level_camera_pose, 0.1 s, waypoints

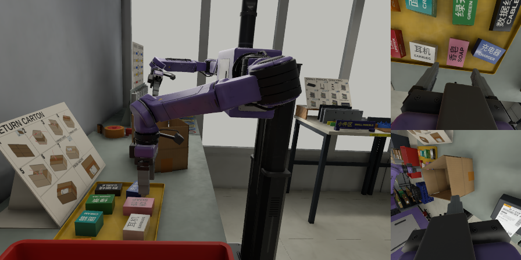R -198 168 1329, 6 71 -70, -32 68 66, 0. L -122 340 675, 0 100 0, 0 0 100, 80. Base. Camera 438, 1 25 97, 100 -5 0
R450542582506571430468568566000 L470585419500600500500500600080 B500500500

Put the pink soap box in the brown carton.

R451542582506571430468568565000 L470589419500600500500500600080
